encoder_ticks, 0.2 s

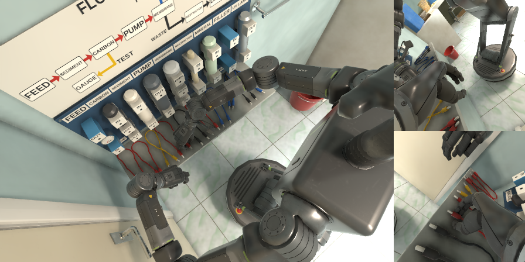R joints 65 6 -89 65 -95 44 151, 467 121 14, 0 0 -100, 14 99 0, 21, tips 15 29 124, 24 65 125, 6 65 125, -10 40 66, -21 39 59. L joints 37 55 -43 92 -81 91 90, 368 285 65, 0 0 -100, 42 91 0, 21, tips 15 -29 124, 24 -65 125, 6 -65 125, -10 -40 66, -21 -39 60. Torso joints 378. Base. Camera 151 279 972, 31 -23 -92, -79 -61 -11
2785,2111,1037,2785,962,2553,3764,21,15,29,124,24,65,125,6,65,125,-10,40,66,-21,39,59,2468,2669,1560,3091,1131,3079,3072,21,15,-29,124,24,-65,125,6,-65,125,-10,-40,66,-21,-39,60,378,0,0,2048

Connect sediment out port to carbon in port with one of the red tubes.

2780,2114,1041,2784,969,2551,3755,19,15,32,124,24,65,126,6,64,125,-10,40,65,-21,39,59,2468,2669,1560,3091,1131,3079,3072,21,15,-29,124,23,-65,126,6,-65,125,-10,-40,67,-21,-39,60,378,0,0,2048
